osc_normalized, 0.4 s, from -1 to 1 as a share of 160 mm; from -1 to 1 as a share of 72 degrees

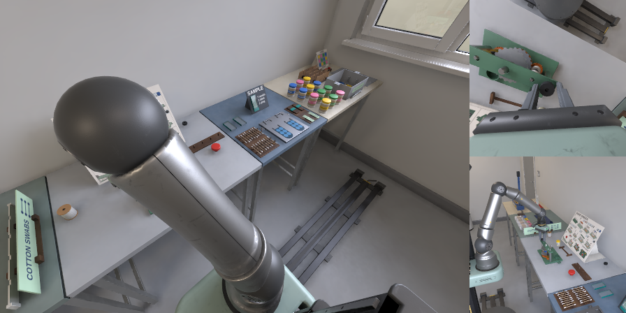R 489 121 116, 0 0 -100, -48 88 0, 35. Base. Camera -6 100 675, 53 -43 -73, -64 -77 0

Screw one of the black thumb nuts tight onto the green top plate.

[-0.001, 0.002, 0.000, -0.001, 0.000, 0.650, 0.36, 0.000, 0.000, 0.000]
